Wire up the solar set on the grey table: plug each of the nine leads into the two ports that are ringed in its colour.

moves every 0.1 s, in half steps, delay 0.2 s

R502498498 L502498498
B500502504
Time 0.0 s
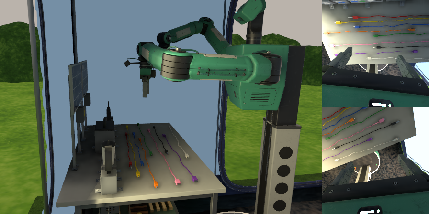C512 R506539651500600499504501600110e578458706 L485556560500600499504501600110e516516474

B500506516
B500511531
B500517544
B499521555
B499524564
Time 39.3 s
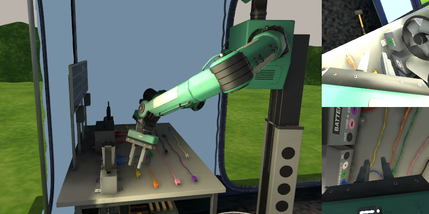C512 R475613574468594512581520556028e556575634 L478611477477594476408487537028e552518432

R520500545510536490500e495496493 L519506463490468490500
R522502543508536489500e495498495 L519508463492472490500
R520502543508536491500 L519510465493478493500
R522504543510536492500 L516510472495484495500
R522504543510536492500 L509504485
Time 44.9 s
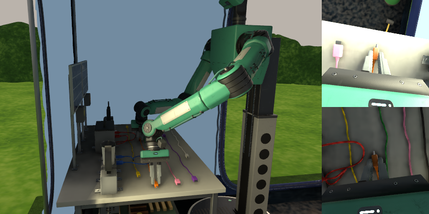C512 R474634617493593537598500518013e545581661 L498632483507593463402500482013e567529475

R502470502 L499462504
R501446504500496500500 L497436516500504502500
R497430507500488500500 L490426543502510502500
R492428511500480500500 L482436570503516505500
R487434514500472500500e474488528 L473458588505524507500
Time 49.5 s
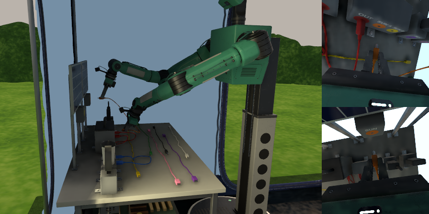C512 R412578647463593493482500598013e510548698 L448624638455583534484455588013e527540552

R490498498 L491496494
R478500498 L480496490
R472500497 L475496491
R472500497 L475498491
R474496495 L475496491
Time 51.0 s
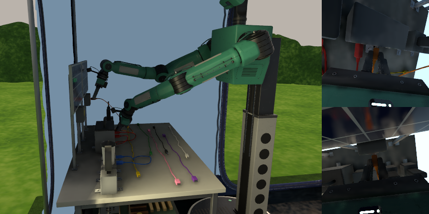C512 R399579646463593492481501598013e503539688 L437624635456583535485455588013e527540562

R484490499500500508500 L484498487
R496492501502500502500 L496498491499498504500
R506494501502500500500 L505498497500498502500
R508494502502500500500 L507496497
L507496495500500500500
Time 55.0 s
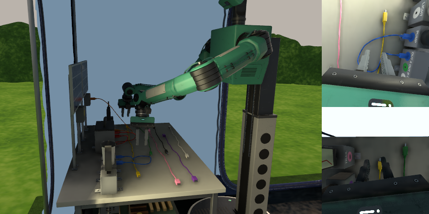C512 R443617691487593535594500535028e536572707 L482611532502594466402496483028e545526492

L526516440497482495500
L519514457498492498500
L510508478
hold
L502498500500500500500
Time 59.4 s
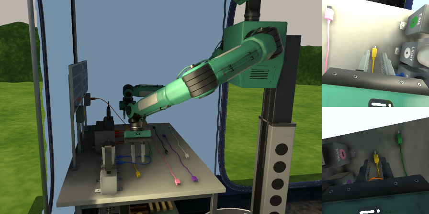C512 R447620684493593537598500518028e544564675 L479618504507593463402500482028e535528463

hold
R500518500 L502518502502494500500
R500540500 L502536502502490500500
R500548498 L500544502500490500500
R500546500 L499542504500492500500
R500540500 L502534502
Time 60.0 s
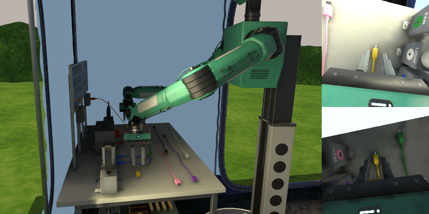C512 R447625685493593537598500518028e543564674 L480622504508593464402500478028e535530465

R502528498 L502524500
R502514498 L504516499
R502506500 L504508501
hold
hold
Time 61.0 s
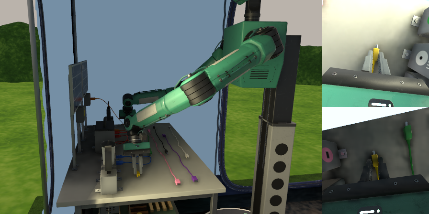C512 R447635684493593537598500518013e542564670 L479632504510593464403500475013e535535469

R504470501500498500500 L502466502
R504448499500494500500 L501440504500504502500
R503446494500482500500e508498524 L498424510500516500500
R504458491502472500500e513500527 L493422517500528500500
R502466488502466500500 L490428522500534500500
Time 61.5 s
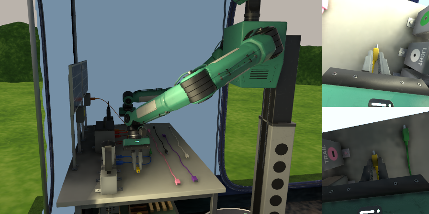C512 R447629684492593537598500520013e543565673 L479625505509593464403500476013e535532466

R503470486500464500500 L489434526498536500500
R503474482500466498500 L486438530500538500500
R505476476500466498500 L485442534500538500500
R505478474500466500500 L485444534500536500500
R505482473500466500500 L485444538500536500500
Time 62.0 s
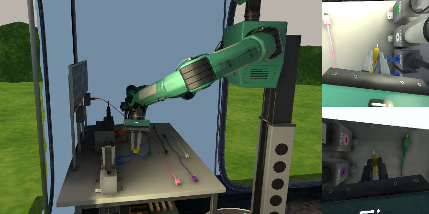C512 R447620681482593533587500549013e549566680 L476606511497593463400500508013e533522463

R506488469500466500500 L484444540500536500500
R506488469500466500500 L482446539500536500500
R506490469500466500500 L480448541500538500500
R506494467500466500500 L477450544500538500500
R509498465500466500500 L475454546500536500500
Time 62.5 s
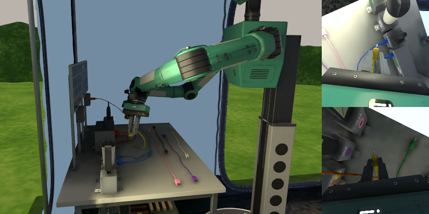C512 R448616673472593526567500575013e553567685 L471591521484593466409500542013e529514465

R508498467500466500500 L470458549500536500500
R506498467500466500500 L466464550500536500500
R507500465500466498500 L462470550502538502500
R507502465500466500500 L460478549502538502500
R506502467500466500500 L458482551500536500500
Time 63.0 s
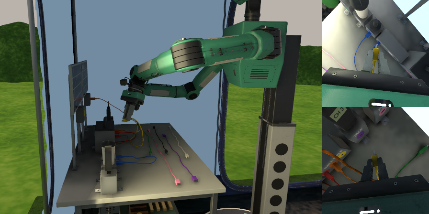C512 R449615664465592515539500592013e556568688 L463579535474593473430501571013e524507471

R506504467500466500500e497492507 L452488548500536500500
R504506466498466500500e493492507 L449490543500538502500
R503508466498466500500 L445492534500538502500
R500512467500468500500 L438496525502534502500
R496520469500470500500 L430500515502528502500
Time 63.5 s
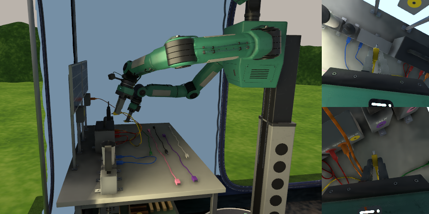C512 R450617654462593503507500600013e557567690 L449575548466593485459500591013e519505480

R492530470500474500500 L428502504500522500500
R487532481500486500500 L442504497
R487528491 L460504494500502502500
R494514497 L483500495
R500502498
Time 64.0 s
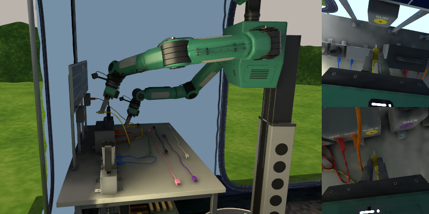C512 R448624647463593493482500598013e554567687 L431576552464593493482500598013e516506490

hold
hold
hold
hold
hold
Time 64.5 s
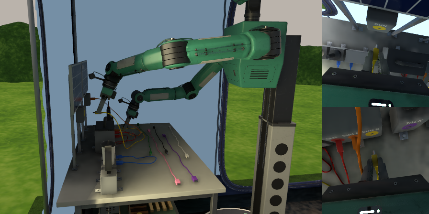C512 R447626646463593493482500598013e554567686 L428576551463593493482500598013e515507491

hold
R492496498 L493498497
R480498498 L483498495
R474498497 L477498493
R474498497502500502500 L477498493
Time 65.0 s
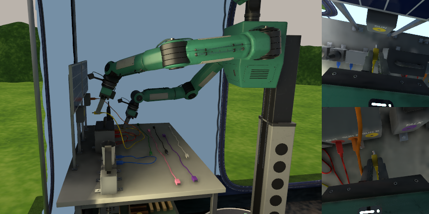C512 R446626646463593493482500598013e553567685 L427576551463593493482500598013e515507492

R476496495 L479496494
R478496496 L481496494
R482496497 L485496495
R485496495 L487498495
R487496495500500502500 L487498493500500502500
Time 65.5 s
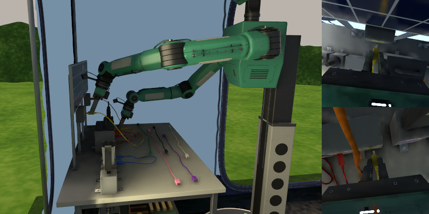C512 R438626645462592494482500598013e547565680 L420576550463593493482500598013e514508497

R487494495499500504500 L487498493499500504500
R481492494 L483498491
R477492493499500506500 L478498490
R475492493498500508500 L476498489499500506500
R473490493 L476498487
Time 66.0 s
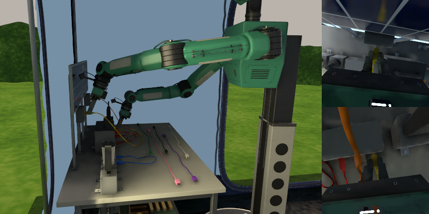C512 R436626645463593493482500598013e544563677 L418576549463593493482500598013e514508500

R477490493498500508500
R483490495 L483498491
R494492499499500504500 L495498495499498504500
R504494501500500502500 L504498499500500502500
R506496501502500500500 L506498499500500500500
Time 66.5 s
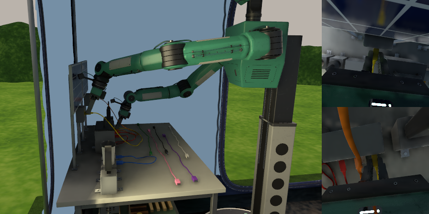C512 R435626644463592493482500598013e543563676 L417576549463593493482500598013e513509502

L506498499
hold
hold
hold
R504496501
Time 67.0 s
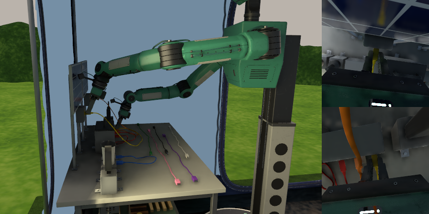C512 R435626644463593494482499598013e544563677 L417576549463593493482500598013e513508500

R508494502
hold
hold
R504496499500500500500
hold
hold
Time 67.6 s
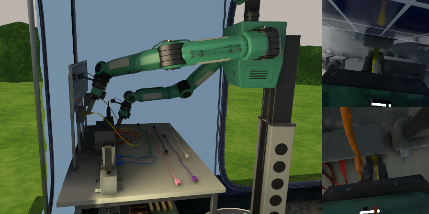C512 R435626644462592493482499598013e544563678 L417576549463593493482500598013e513508500

hold
R504496499
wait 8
R502496498500500500510 L506498499500500498510
hold
hold
hold
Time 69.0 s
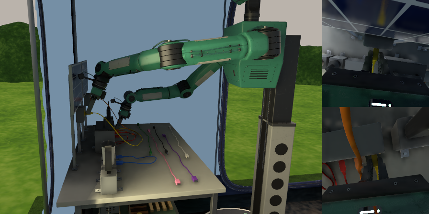C512 R435626644462592494482499598019e544563677 L417576549463593493482500598022e513508500

R510486502 L514494503
R529458510 L545484509
R543440521500506500500 L571476512502496502500
R543446531498520500500 L585474512502484500500
R534464533498532500505 L585480512500474498505
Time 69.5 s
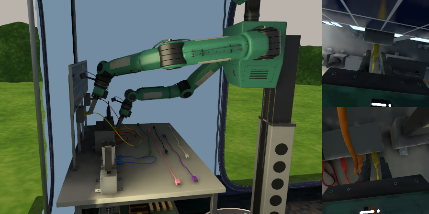C512 R437622645462592494482499598023e546564681 L421575550464593493482500598023e514507496

R524480533500538500500 L575490511500466500500
R520488534500540500500 L569500509500462500500
R520492534500538500500 L566504509500462498500
R522492535500538500500 L568508509502462498500
R521496537500538500500 L568516507502462500500
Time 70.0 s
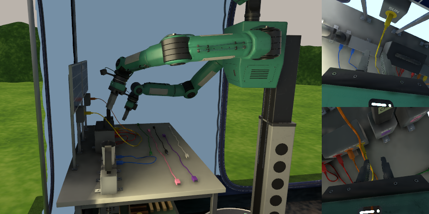C512 R446613655462592504511500599028e553566687 L442571553465592484458500591028e516503488

R521498537500538500500 L564522506500464500500
R519500536500538500500 L562528508500464498500
R517502536500538500500 L558532507500462498500
R519504536500538500500 L556536507500462500500
R519502536500538502500 L555538509500464500500
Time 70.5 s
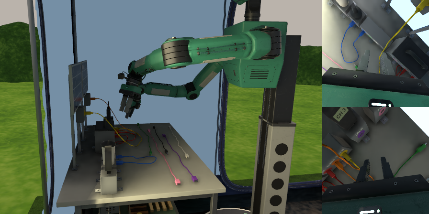C512 R451613666467592519549500587028e557569688 L461577555474593473426499567028e516508489

R520502534500538502500 L553542508500464500500
R520502534500538500500e499500496 L549544508500462500500
R520504534500538500500 L546548507500462500500
R519504536500538500500 L541550508502464500500
R522506535500538500500 L541552508502464500500
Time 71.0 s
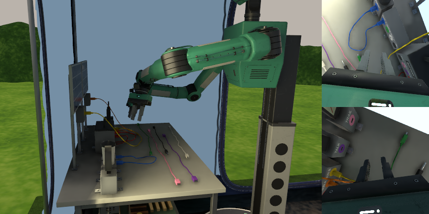C512 R456614675474592528575501566028e559570687 L474588558484592466408499540028e517516492

R520504534500538500500 L539554508500462500500
R520504534500538500500 L535554507500462500500
R520506532500538502500 L533556508500464500500
R520508532500538502500 L533558508500464500500
R520508532500534500500 L533556510502470500500
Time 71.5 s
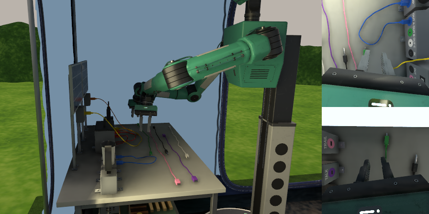C512 R461616685486593535594501534028e559571685 L484603560497593462400498505028e519527497

R522512535500528500500 L527550507502480500500
R519512530500520500500 L520536504500490500500
R511504516 L512516502
hold
hold
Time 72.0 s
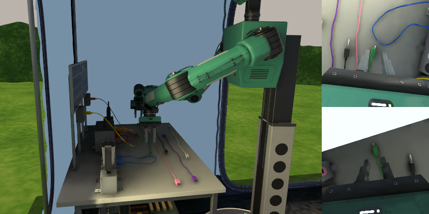C512 R466620695497593537600501506028e560572684 L491617563506593463402499481028e522537501

hold
hold
R500498498
R499498496 L503498496
hold
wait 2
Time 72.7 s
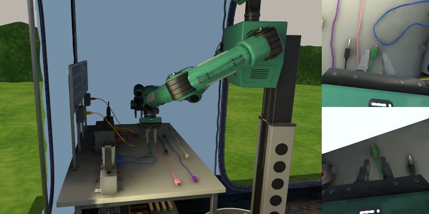C512 R466620695497593538600501505028e560572684 L491618563506593463402498481028e522538501

R500514510500492500500 L500518498500508500500
R498534522500482500500 L500536500500516500500
R497546526500482500500e503496515 L502546500500516500500
R498546522500484500500 L502544500500512498500
R499538514 L500538498
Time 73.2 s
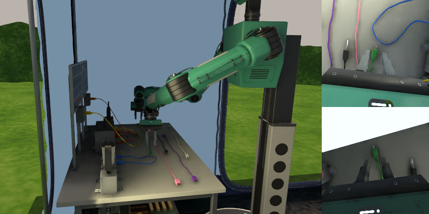C512 R466624697495593537599501512028e561572685 L491622563504593462401499487028e523539502

R502528502 L500526498
R500516498 L502516498
R500506498 L502508498
R502500498
hold
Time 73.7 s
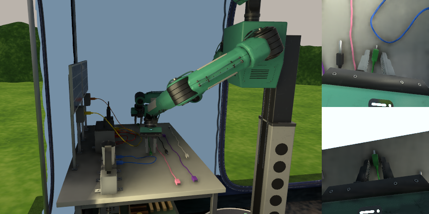C512 R465635701492593537598501519028e561572686 L491631563503593462400500492028e524543505

R502498498500500500472 L502498498502500502472
hold
L502498498500500500500
R502496498
R502492498 L502496498
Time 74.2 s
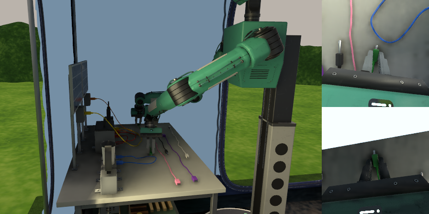C512 R465635701492593537598501519013e561572686 L491632563502593463400499492013e524543505

R503464496 L503476496
R504436491500498500500 L501454494500502500500
R508420469498492502500 L499440482500508500500
R511420443495484503500 L498438467500516500500
R514442415495476503500e514506501 L497450455500524500500
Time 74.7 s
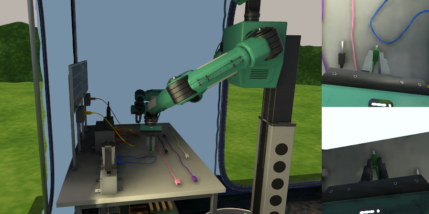C512 R465628700492593537598501519013e562572688 L491627563502593463400499493013e523541503

R516470397493470505500e516512493 L496466446500528500500
R515488389491468504500e516518483 L495478442500530500500
R516498387491468504500e515520476 L495488440500530498500
R516502385491468506500e513520474 L495492440500530500500
R518502387491468506500e511518476 L496494438500530500500
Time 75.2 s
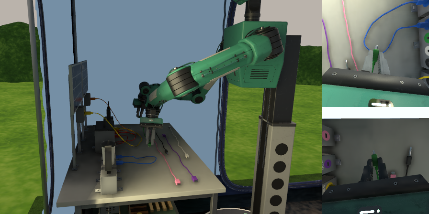C512 R468615677481594528591507541013e567575687 L490615550493593463401499516013e523531488

R518500387491468506500e509516473 L496496438498530500500
R517500389491468506500e505514473 L495496440500528500500
R520502388491468504500e504514470 L495498440500528500500
R520502388491468506500e502514470 L495498442500530500500
R519500390491470506500e500512469 L495496442500530500500
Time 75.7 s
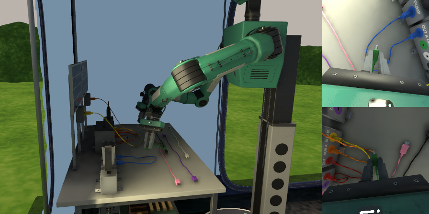C512 R472616646469594512574516566013e571580681 L488614534483593466410499543013e527525473

R519500390491470506500 L497496440500528500500
R521500390491468504500 L497498440500528500500
R522500388491468504500 L495496442500530500500
R519500390491468506500 L497496442500530500500
R521500392491468506500e488504465 L497496442500530502500
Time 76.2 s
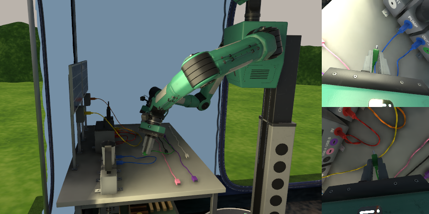C512 R477616615463593494550526583013e572583672 L486614517475593473425499567013e535519458

R521500390491468506500e486502465 L497496442500530502500
R519500390491468506500e484500458 L497496444500528500500
R515500391491468506500e480498455 L497498444500528500500
R507500391491468506500e473496450 L497498442498530500500
R490498392491470506500e462488446 L495498444498530500500
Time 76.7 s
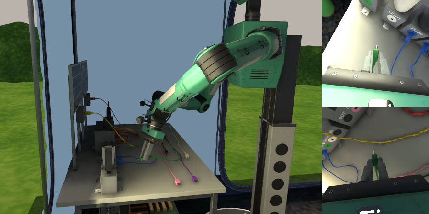C512 R483616581463589472518536591013e568585659 L484614499467593482450499586013e548511444

R475498397491470506500 L495502444500528500500
R455502408491470504500 L491510443500528500500
R441510417493474505500 L486518444500526502500
R442522434495484503500 L482526456500518502500
R453534450498492502500 L481532470
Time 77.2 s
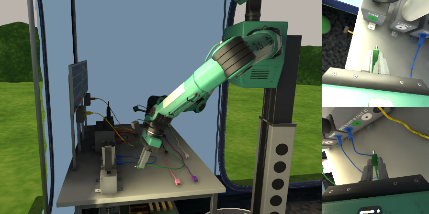C512 R478617554468584457492543590013e558581646 L482615485464593490473500596013e555508438

R468534467498498502500 L484530487498502500500
R481524484 L491522496
R494512497 L496508501
hold
R502498502
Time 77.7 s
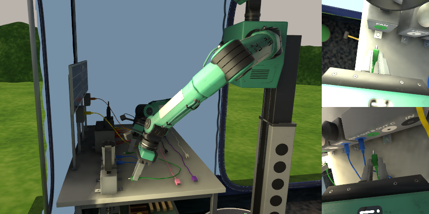C512 R466625540471583452484545588013e550574632 L477624477463593493482500598013e554511439

L504498501
R500498502 L500498500
R491498502 L490498500
R481496502 L480496500
R477496504 L476494499
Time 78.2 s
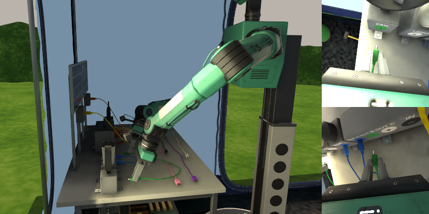C512 R466626540471583452484545588013e549573631 L477624477463593493482500598013e553511440

R477498502 L474494499
R478498500 L476496499
R480496500 L478496498
R484498499 L482498497
R486496497 L486498499
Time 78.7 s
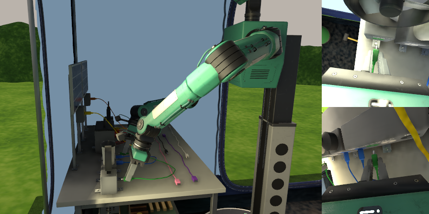C512 R460626540471583452484545588013e545570628 L470624476463593493482500598013e550511442

R485496501500502502500 L488496498500502502500
R484496501499502504500 L486496497499502504500
R480494500 L480494496
R474494499499502506500 L476494495499498504500
R476494499 L477494493499498506500
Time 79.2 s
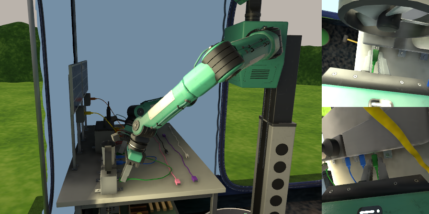C512 R456626539471583452484545588013e542566625 L466624476463593494483500599013e547512444

R476494499498502508500 L475494493
R474494499 L475494493
R478494500 L477494493
R487496502499502506500 L494494499499500504500
R499498504500502502500 L506494501500500500500
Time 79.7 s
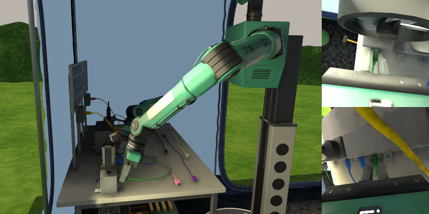C512 R456626539471583452484545588013e541565623 L465624475463593494482499598013e546512445

R501498504 L508494502
hold
hold
R504496503500500500500 L504496503 B500500500
hold
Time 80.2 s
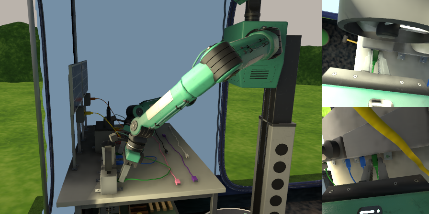C512 R455626539471583452484545588013e542566625 L465624475463593494482499598013e547512444

hold
hold
R504496503500500502510 L504496503500500500510
hold
R504498503500500500500
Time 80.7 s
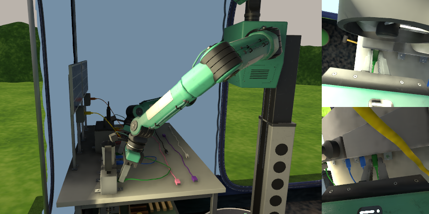C512 R456626539471583452484545588023e542567625 L465624475463593494482499598013e547512444

hold
R502496502 L504496501
R513476517 L515472505
R528452534 L532444514500498500500
R547444552500506500500 L546436535500490502500
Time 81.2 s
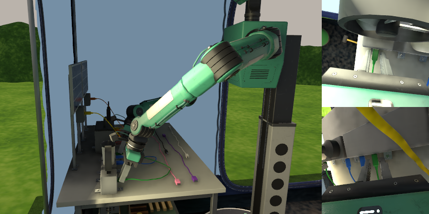C512 R456625540471583452484545588023e542567625 L466623475463593494483499598023e547512444

R564448561502512500505 L552442559502480502505
R577466566502522498500 L546462570502472502500
R580484569503532496500 L537482572502466502500
R575498578505536495500 L535496574504462503500e468516526
R565502586505536495500 L533502574503462505500
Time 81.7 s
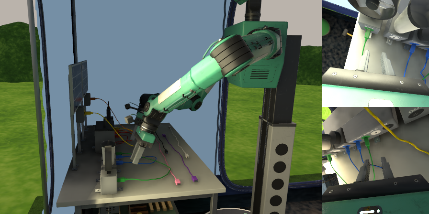C512 R471613555465584458496544590028e553577642 L477610488463592488466498594028e553507439

R550502597505536497500 L530502575503464505500
R534502606505538497500 L532502576504464503500
R523504612505538495500e541510549 L534502576504462503500
R515504613505536495500 L535504574503462505500
R509504614507536497500 L533502574503462505500
